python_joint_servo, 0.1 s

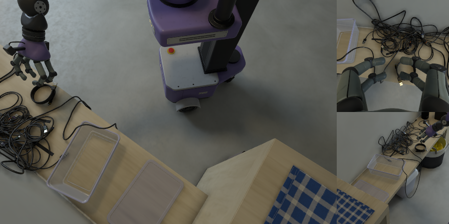R joints 13 54 34 110 -36 -9 74, 605 239 156, 40 54 -74, 82 -58 1, 28, tips 18 -22 131, 18 22 131, -18 22 131, -18 -22 131. Torso joints 344. Camera 214 654 787, -7 -34 -94, -99 17 1
arm.servo_j([0.226, 0.942, 0.589, 1.925, -0.629, -0.161, 1.286])
arm.gripper.move(0.028)
arm.move_thumb(0.018, -0.022, 0.131)
arm.move_index(0.018, 0.022, 0.131)
arm.move_middle(-0.018, 0.022, 0.131)
arm.move_ring(-0.018, -0.022, 0.131)
torso.move(0.344)

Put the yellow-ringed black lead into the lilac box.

arm.servo_j([0.246, 1.049, 0.614, 1.839, -0.669, -0.140, 1.260])
